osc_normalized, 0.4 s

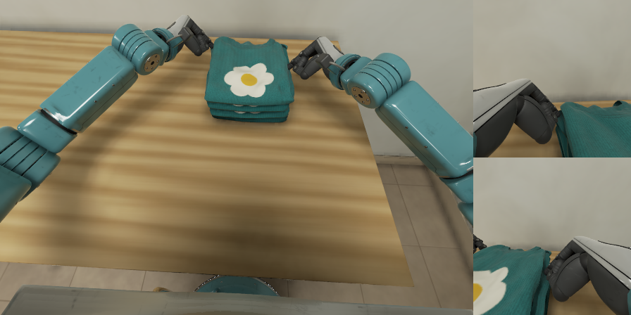R 662 -110 873, 35 64 -68, 94 -25 24, 0, tips 21 44 80, 17 47 124, 6 43 74. L 735 100 875, 37 -64 -67, -93 -26 -26, 0, tips 21 -44 81, 18 -48 125, 6 -44 74. Base. Camera 190 3 1221, 51 2 -86, 5 -100 0

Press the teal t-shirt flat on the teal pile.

[0.001, 0.046, -0.010, 0.000, 0.000, 0.000, 1.00, 0.000, 0.000, 0.000, 0.000, 0.000, 0.000, 0.000, 0.000, 0.000, -0.004, -0.040, -0.010, 0.000, 0.000, 0.000, 1.00, 0.000, 0.000, 0.000, 0.000, 0.000, 0.000, 0.000, 0.000, 0.000, 0.000, 0.000, 0.000]
